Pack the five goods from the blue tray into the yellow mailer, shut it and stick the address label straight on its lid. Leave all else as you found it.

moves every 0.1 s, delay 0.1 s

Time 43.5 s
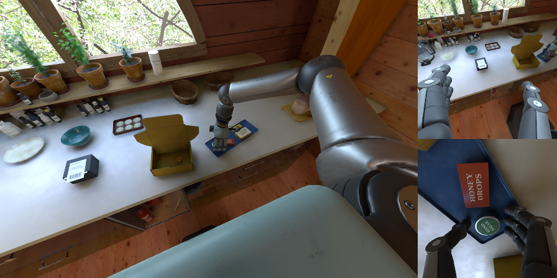C551 R514659370492600496509497400061t500460645i523538646m500539647r477539647e575548343 L373556233492552585599509504126t500576645i523426647m500426647r477426647e419572134 E479551

Rt500502500i500498500m500498500r500498500
Rt500505500i500495500m500495500r500495500
Rt500509500i500491500m500491500r500491500
Rt500512500i500489500m500489500r500489500
Rt500502500i500499500m500499500r500499500
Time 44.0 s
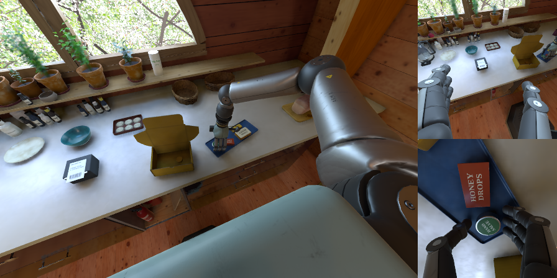C551 R514659370492600496509497400054t500463645i523535647m500535647r477535647e575548343 L373556233492552585599509505126t500576645i523426647m500426647r477426647e419572134 E479551

Rt500506499i500497500m500497499r500497499
Rt500510498i500495499m500495499r500495499
hold
R501499499
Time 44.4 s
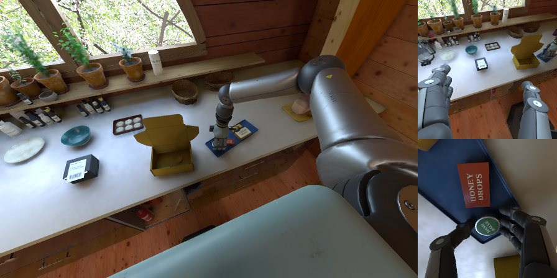C551 R514659370492600496509497400042t500470645i523530646m500530646r477529646e575548343 L373556233492552585599509504126t500576645i523426647m500426647r477426647e419572134 E479551

R501493499t500507499i500496500m500492499r500496500
R500485500e501490499
R500473499t500504499i500499500r500497499e503483498
R498464496501501500500t500505499m500493499r500497499e506481497
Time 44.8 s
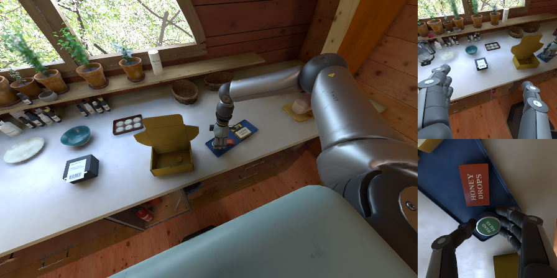C551 R514656370492600496509497400040t500472645i523524646m500529647r477527647e575546342 L373556233491552585599509504126t500576645i523426647m500426647r477426647e418572134 E479551

R490465487503506502500e512482495
R481472477506511504500
R476479471508514505500t500507498
R473485470508515506500t500508498i500499500m500493498
